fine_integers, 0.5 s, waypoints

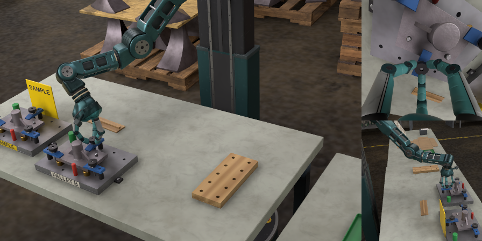R 522 -173 85, -1 0 -100, -9 -100 0, 25, tips 0 -21 152, 18 10 152, -18 10 152. Base. Camera 1590 1019 1080, -68 -51 -52, -56 82 -8
52181,-17293,8533,-31363,1384,139,2506,0,-2110,15233,1776,1026,15191,-1807,1044,15216,0,0,0

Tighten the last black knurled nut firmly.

52053,-17157,8655,-25856,17890,48,1019,0,-216,14329,-537,-282,13787,474,-204,13900,-18,0,0
